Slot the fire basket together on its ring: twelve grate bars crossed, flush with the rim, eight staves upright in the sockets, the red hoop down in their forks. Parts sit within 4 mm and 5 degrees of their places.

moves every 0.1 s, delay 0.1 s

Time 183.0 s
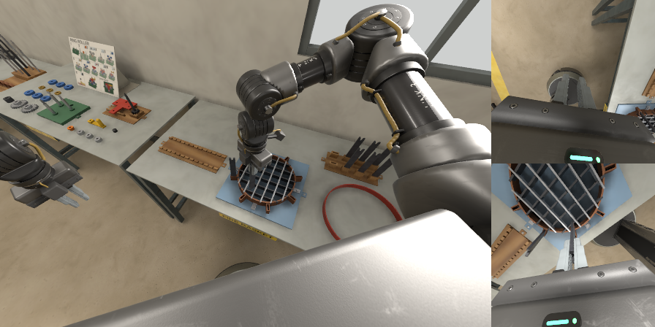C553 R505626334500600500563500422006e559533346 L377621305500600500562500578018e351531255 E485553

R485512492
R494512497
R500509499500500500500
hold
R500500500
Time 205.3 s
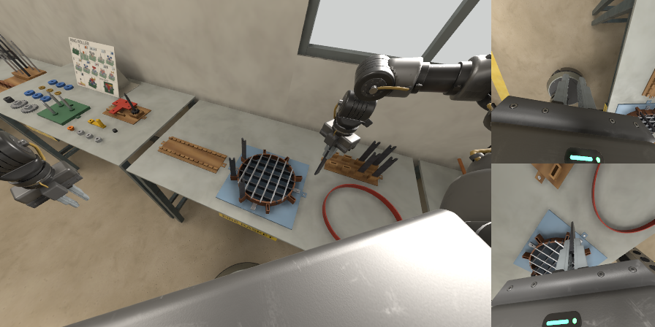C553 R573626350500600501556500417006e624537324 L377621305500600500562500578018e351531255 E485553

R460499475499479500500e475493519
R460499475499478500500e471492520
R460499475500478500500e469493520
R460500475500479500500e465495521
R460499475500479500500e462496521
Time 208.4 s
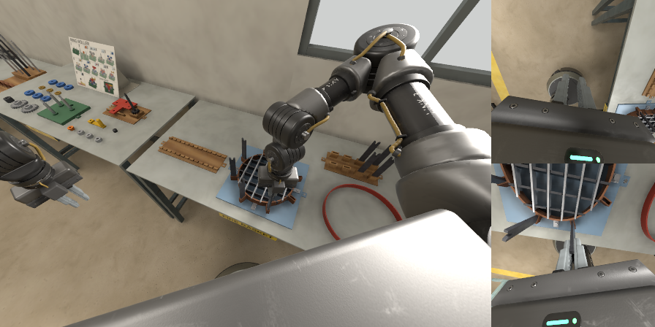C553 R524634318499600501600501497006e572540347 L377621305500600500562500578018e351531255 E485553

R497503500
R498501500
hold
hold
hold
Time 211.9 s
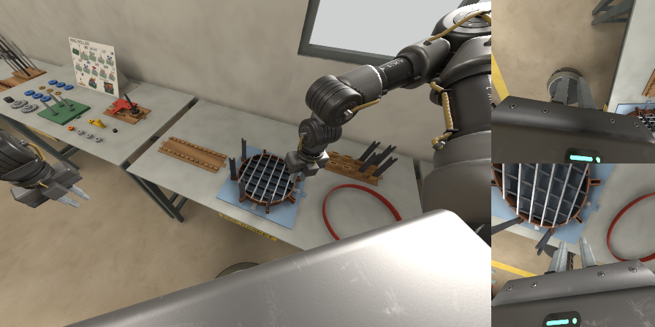C553 R547625328500600500597500523024e602531337 L377621305500600500562500578018e350531255 E485553

R556502522500483500500
R557502522501483499500
R556502523501483499500
R556502523500482500500
R556502523500482500500e530508468
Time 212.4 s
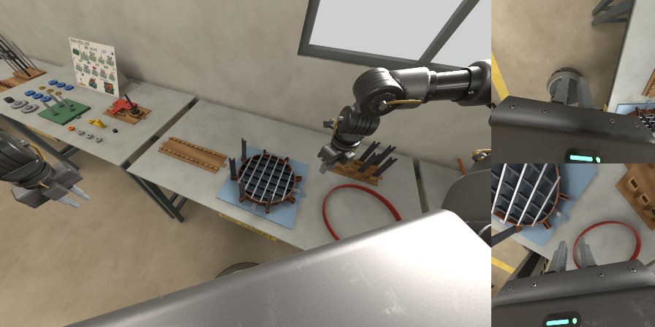C553 R575627339500600500587500549024e628537320 L377621305500600500562500578018e350532255 E485553

R556502522500482500500
R556501522501482499500
R556501523501482499500
R556502523501482499500
R556502523500483499500
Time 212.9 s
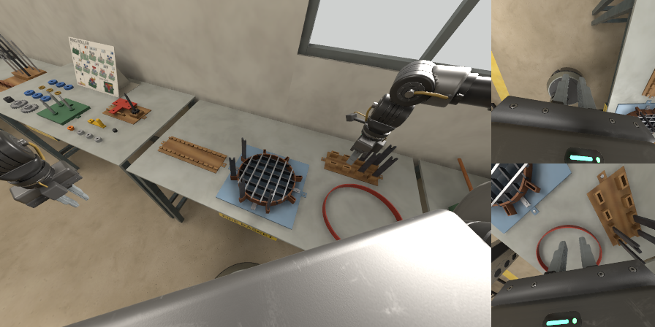C553 R602627349499600500569501572024e640541306 L377621305500600500562500578018e351531255 E485553

R555502523500483499500
R551501522501484499500
R545501519501485500500
R534500515501489499500
R523500511500492499500
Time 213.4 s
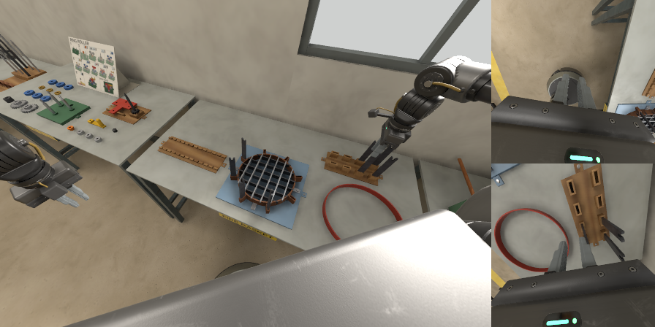C553 R628628359499600500547501588024e642543303 L377621305500600500562500578018e351531255 E485553

R511500506
hold
hold
hold
hold
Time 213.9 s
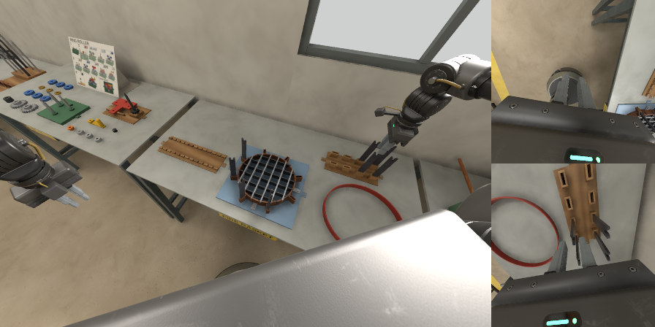C553 R634628362500600499541501591024e641543305 L377621305500600500562500578018e351531255 E485553

R500508500
R500517500501499500500
R500526500
R500530500
R501527500
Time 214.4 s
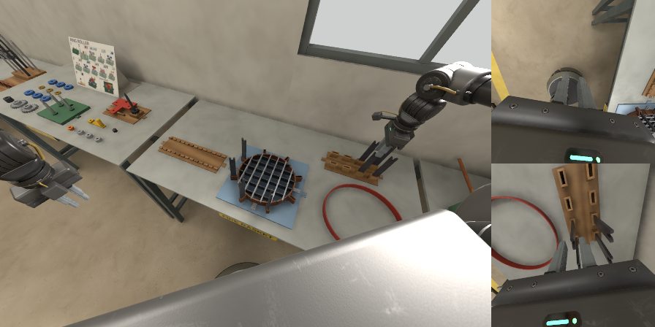C553 R634635362500600500540500592024e641546306 L377621305500600500562500578018e351531255 E485553

R500520500
R500510500
hold
hold
R500499500500500500476
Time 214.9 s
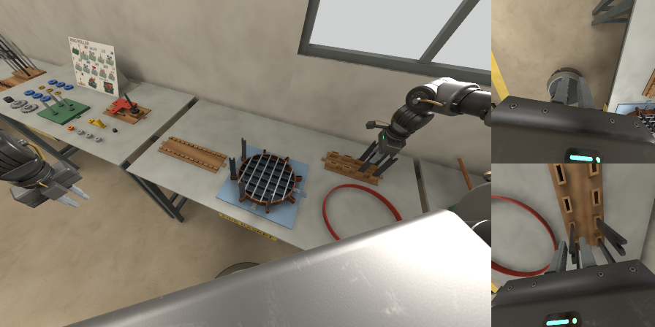C553 R634642362500600500540500592024e640547307 L377621305500600500562500578018e351531255 E485553

hold
hold
hold
hold
hold
R499492500
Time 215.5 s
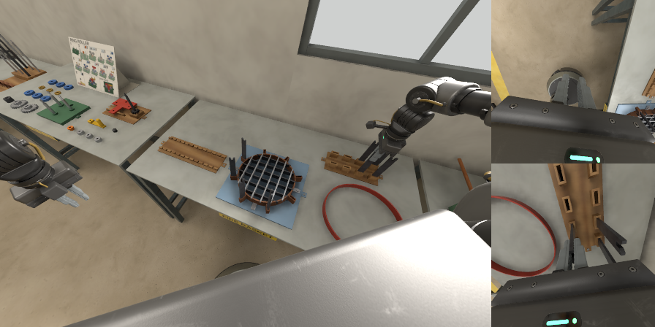C553 R634642362500600500540500592006e640547307 L377621305500600500562500578018e351531255 E485553

R499483500
R499472500
R497467500500501500500
R490469502500503500500
R479475506500507500500
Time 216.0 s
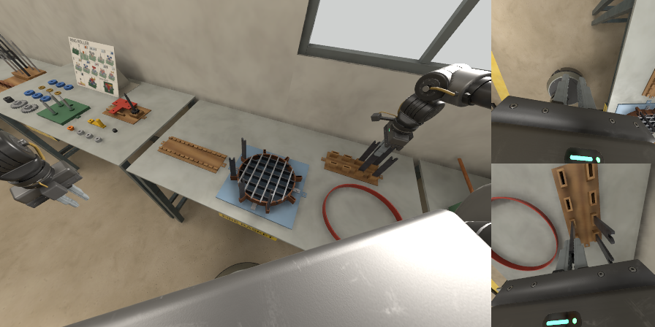C553 R633630363500600501541500591006e641544305 L377621305500600500562500578018e351531255 E485553

R464483510500511500500
R452489513500515500500e483490522
R445495514499517500500e478491527
R441498515500518501500e475490528
R441500515500518501500e473495529
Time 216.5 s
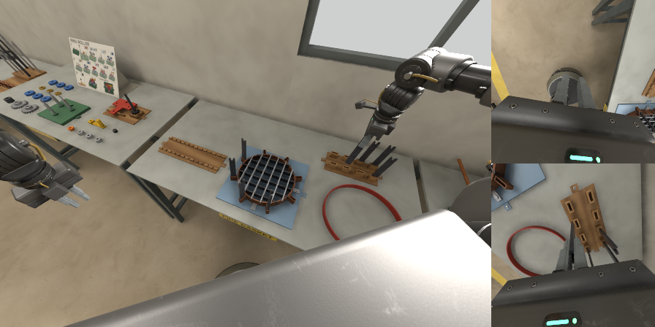C553 R614626368500600500560500580006e636541312 L377621305500600500562500578018e351531255 E485553

R441499515500518500500e470497530
R441499515500518500500e464494532
R441500515500518500500e462490530
R442499515500518500500e461492528
R442498515500518500500e459496527
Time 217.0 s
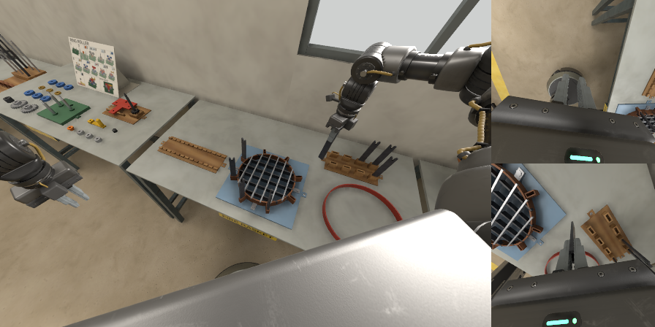C553 R585626375500600500581500559006e620537327 L377621305500600500562500578018e351531255 E485553

R442499515500518500500
R442499515500519501500
R441499515500519501500e452499522
R442499515501518500500e447495520
R441499515501517500500e444497518
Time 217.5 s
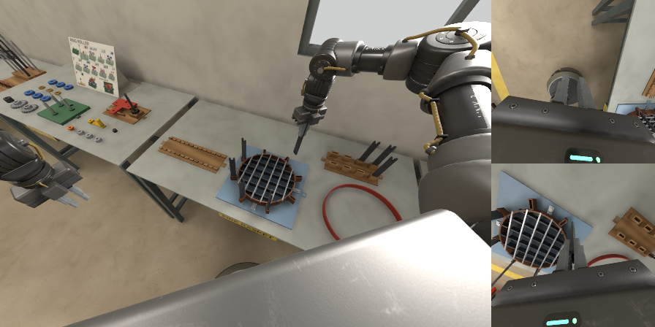C553 R557626383499600499595501531006e598537339 L377621305500600500562500578018e351531255 E485553

R443499515501517500500
R445500514500517500500
R450502513500516500500
R460506510500513500500
R472509507500509500500
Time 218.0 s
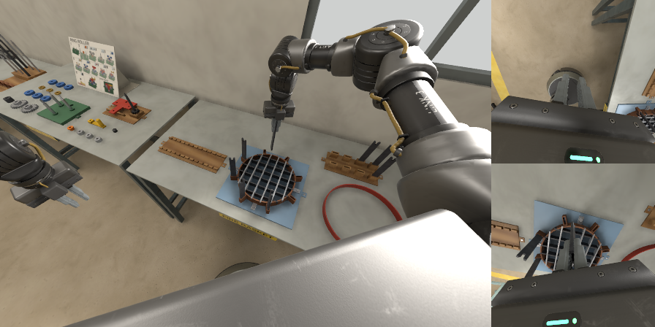C553 R530627390500600499600500504006e572538346 L377621305500600500562500578018e351531255 E485553

R485512504500505500500
R495512502
R500508500
hold
hold
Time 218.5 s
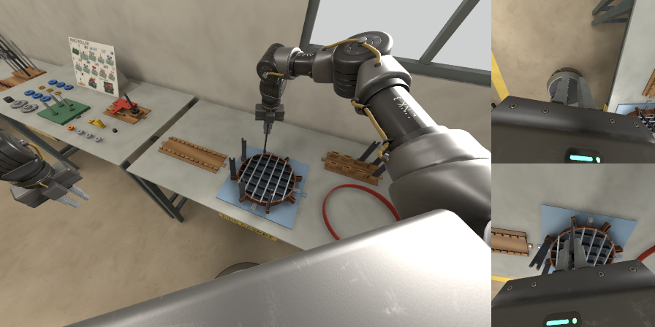C553 R524632391500600499600500497006e562543347 L377621305500600500562500578018e350531255 E485553

R500499500
hold
hold
hold
R500502500
R500505501
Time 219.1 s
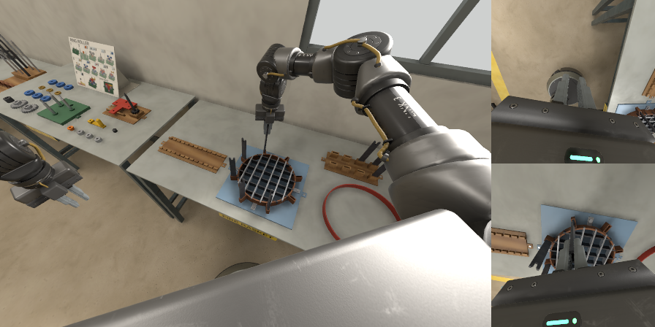C553 R525632391500600499600500497006e562543347 L377621305500600500562500578018e351531255 E485553

R500506501
R501505501
R503502500
R505501499
R507501499
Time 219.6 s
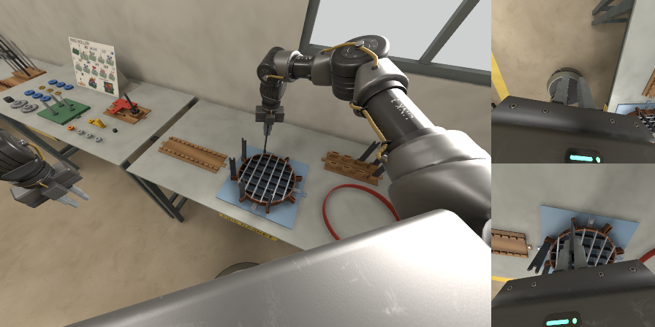C553 R525634392500600500600500497006e562545348 L377621305500600500562500578018e351531255 E485553

R506502500500500500500
R502503500
R498504500
R497503499
hold
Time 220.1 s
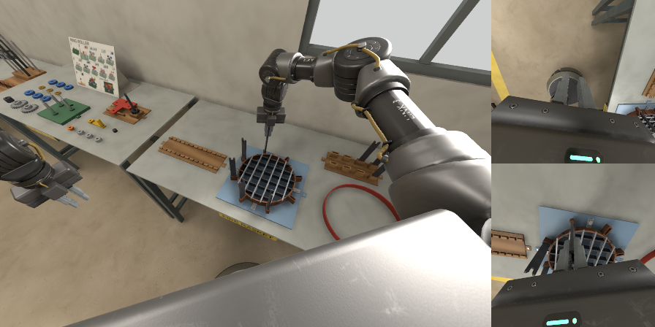C553 R526635392500600500600500497006e563546348 L377621305500600500562500578018e351531255 E485553

R499499500
hold
hold
R500506500
R500513500
R500517499
